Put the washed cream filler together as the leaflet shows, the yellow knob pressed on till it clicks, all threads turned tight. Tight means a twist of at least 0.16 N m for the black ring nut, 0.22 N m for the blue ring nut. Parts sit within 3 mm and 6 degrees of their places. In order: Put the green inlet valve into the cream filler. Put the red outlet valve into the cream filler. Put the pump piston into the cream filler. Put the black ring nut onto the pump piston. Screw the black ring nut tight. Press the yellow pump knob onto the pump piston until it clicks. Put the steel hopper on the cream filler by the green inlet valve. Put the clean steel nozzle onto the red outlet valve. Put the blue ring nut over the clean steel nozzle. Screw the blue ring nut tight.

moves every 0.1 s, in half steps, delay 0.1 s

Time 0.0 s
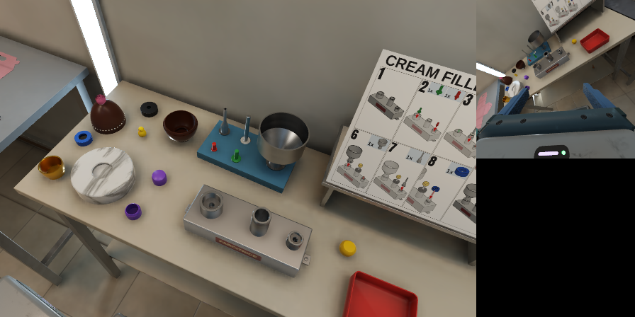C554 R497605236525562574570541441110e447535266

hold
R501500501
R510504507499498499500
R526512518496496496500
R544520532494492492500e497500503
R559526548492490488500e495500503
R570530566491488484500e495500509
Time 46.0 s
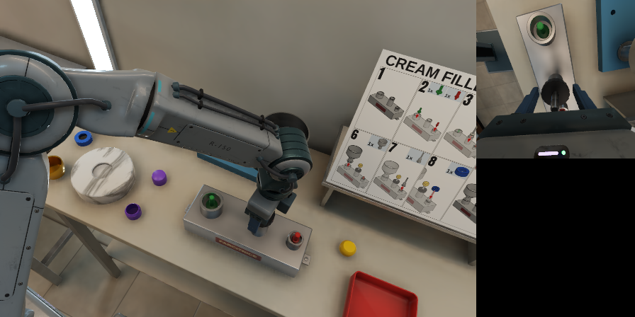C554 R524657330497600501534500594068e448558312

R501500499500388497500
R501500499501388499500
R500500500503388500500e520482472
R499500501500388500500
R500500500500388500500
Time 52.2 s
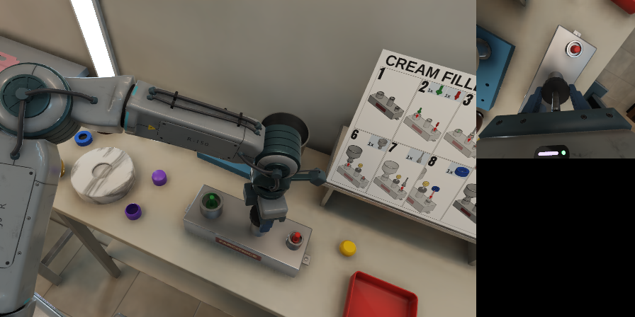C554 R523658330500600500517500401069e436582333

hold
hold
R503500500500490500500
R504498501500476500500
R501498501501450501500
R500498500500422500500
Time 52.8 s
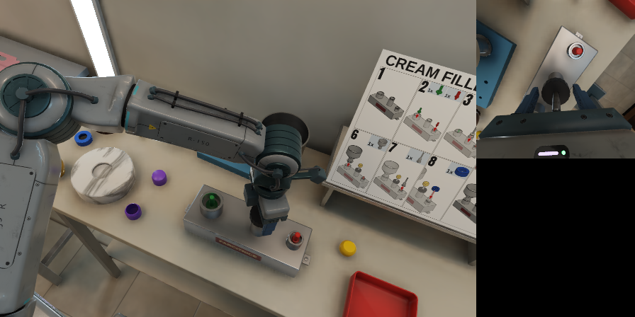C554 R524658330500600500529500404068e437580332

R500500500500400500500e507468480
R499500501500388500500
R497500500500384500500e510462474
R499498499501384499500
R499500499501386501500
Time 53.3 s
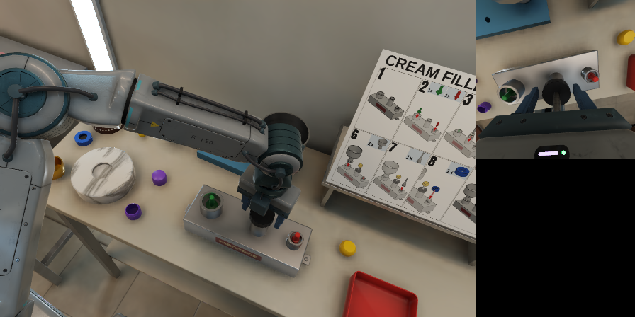C554 R523658330500600500595500468068e440570325

R500500500501384501500e518466471
R501500499500384500500
R499500499500384500500
R500498500500384500500
R500498500500384500500
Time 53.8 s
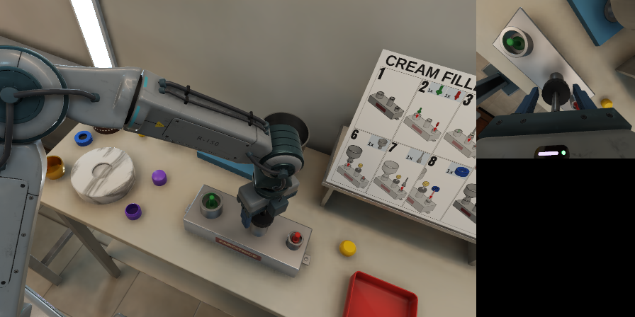C554 R523658330500600500575500566068e445561316

R500500500500384500500e519474466
R499500499501384501500
R500500500501384501500
R500498500500386500500e520480469
R500498500500386500500
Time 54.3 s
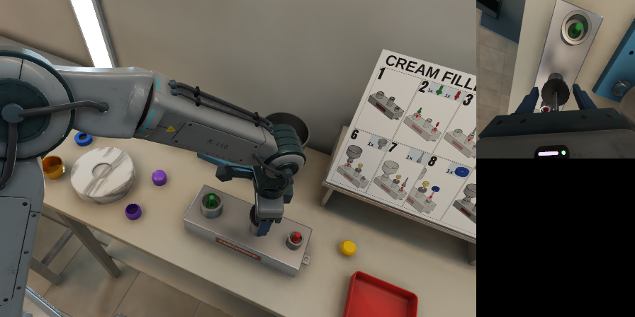C554 R523658330499600500479500598068e451555307

R499500501500384500500
R500500500501384501500e521484471
R500500500501384501500
R500500500501384499500
R500500500501384499500
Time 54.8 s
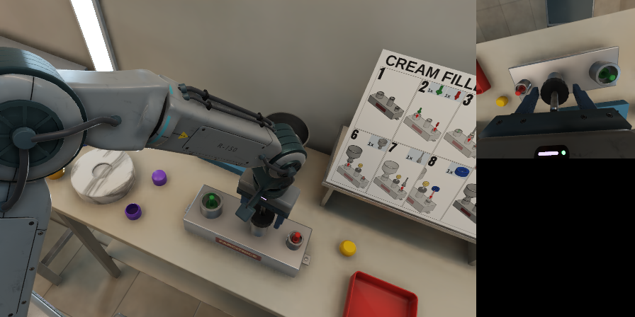C554 R523658330500600500404500529068e456551299

R500498500500384500500
R500498500500384500500e517494478
R500500500500386500500
R499500499500386500500
R500500500501396501500
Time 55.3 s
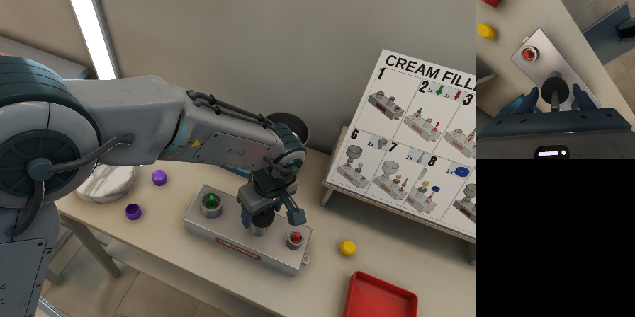C554 R523658330500600499427500432068e461549292

R500500500501412501500
R500500500500434500500
R500500500501456499460
R500500500500478500460
R500500500500492500460
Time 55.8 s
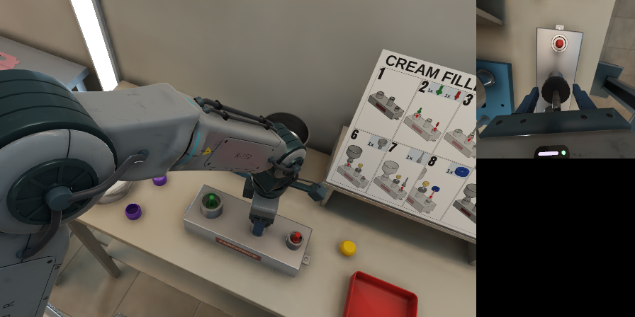C554 R523658329501600500482500402052e465548288

R501498501500498500490
R500498500500500500490
R500498500500510500490
R500498500500524500500
R500500500500550500500
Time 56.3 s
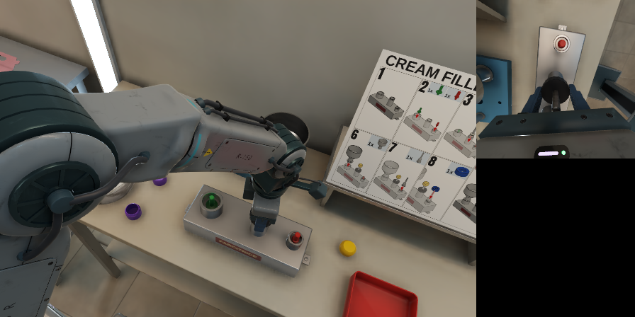C554 R523658329500600500479500402052e464548289

R500500500500580500500e481504521
R500500500500602500500
R500500500500610500500
R499500499500614500500
R499500499500616500500
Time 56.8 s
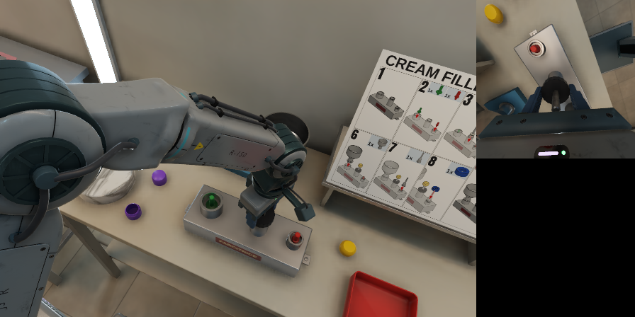C554 R524658330500600500415500447052e460549294

R497500497499616501500e476508532
R497500497499616501500
R497500497499616501500
R496500496499616501500
R496500496499616501500
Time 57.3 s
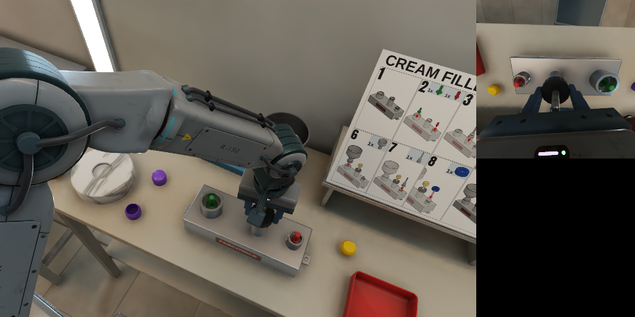C554 R524658330500600500413500548052e454552302

R494500497499616501500e475518534
R494500497499616501500
R494500497499616501500
R493500499499616501500
R492500500500616503500e474526538
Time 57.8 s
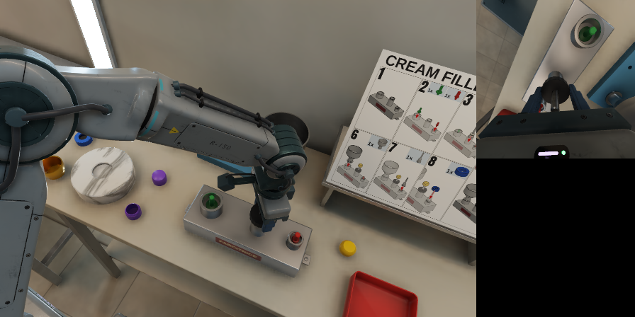C554 R524658329501600500499500600052e448557310

R493500502500616503500
R493500502500616503500
R495500503500616503500
R495500503500616503500e476534535
R496498504501616501500
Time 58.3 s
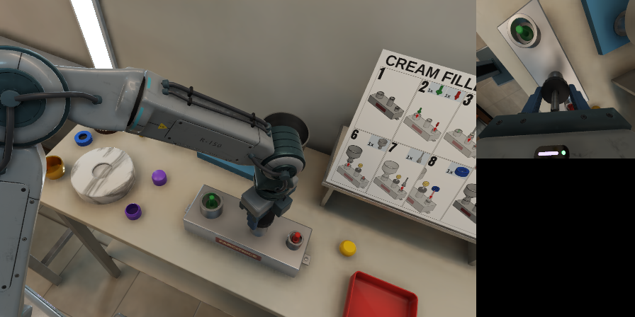C554 R524658329500600500587500549052e443565320

R496498504501616501500
R497498506501616501500e482540532
R497498506501616501500
R500498506501616501500
R502498504501614501500
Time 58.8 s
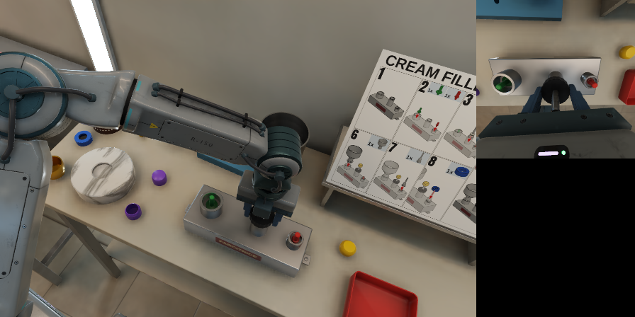C554 R523658329500600500586500449052e438575328

R502498504500604500500e491538525
R502498504500588500500
R503498503500566500500
R503498503500544500500
R503498503500524500500
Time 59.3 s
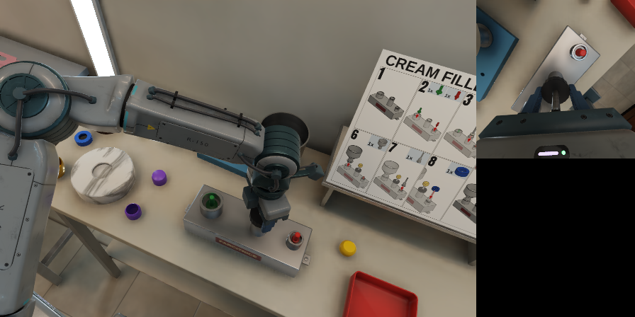C554 R523658329500600500524500403052e436581332

hold
hold
R500500500500500500500
hold
hold
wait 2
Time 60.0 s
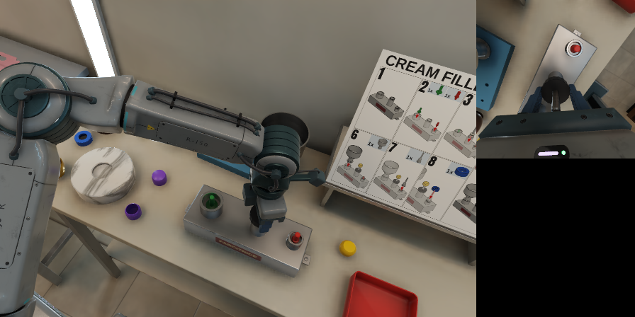C554 R523658330500600500517500401052e436582333

R500500500500500500516
hold
hold
hold
R503500500500492500500
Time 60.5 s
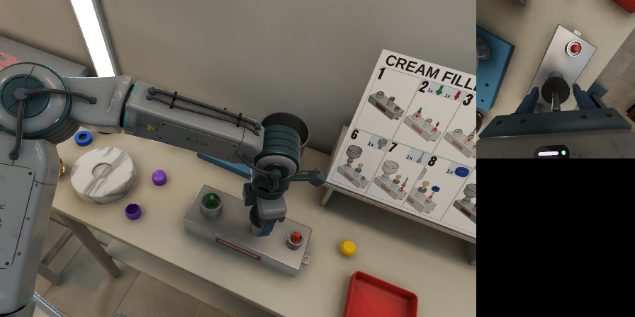C554 R523658330500600500517500401068e436582333

R503498500500480500500
R503498500501458501500
R503498500500430500500
R501500499500408500500e509470481
R499500501500396500500
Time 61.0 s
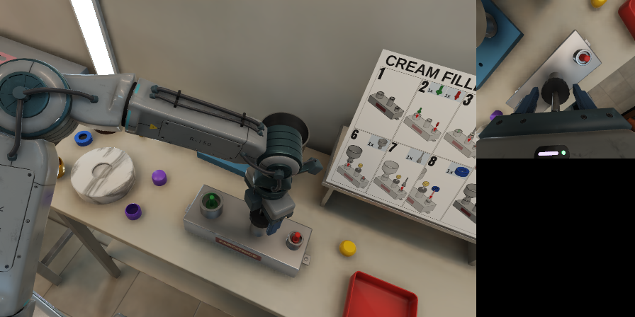C554 R524658330500600500568500427068e438577329

R499500501500390500500
R500498500501388499500e514464472
R499500499501388501500
R499500501500388500500
R500498500500388500500
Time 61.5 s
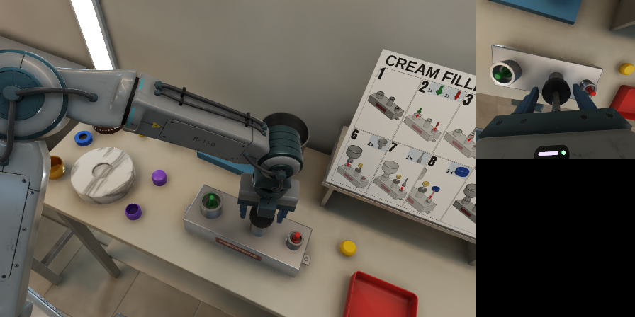C554 R523658330500600500600500509068e441567322

R500498500500388500500e518468471
R500500500500388500500
R500500500500388500500
R499500499501388501500e522474466
R499498499501388501500
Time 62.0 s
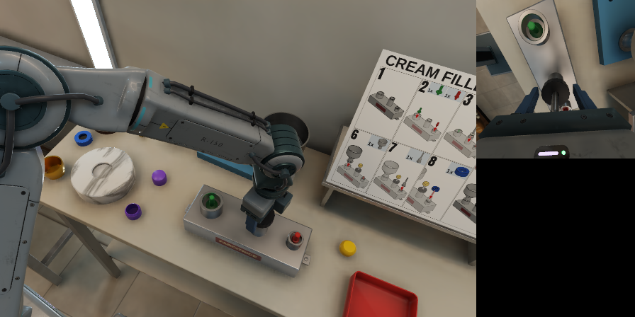C554 R523658330500600500544500590068e447559313

R500500500500388500500
R500500500500388500500
R500500500500388500500e521482471
R500498500500388500500
R500500500500388500500
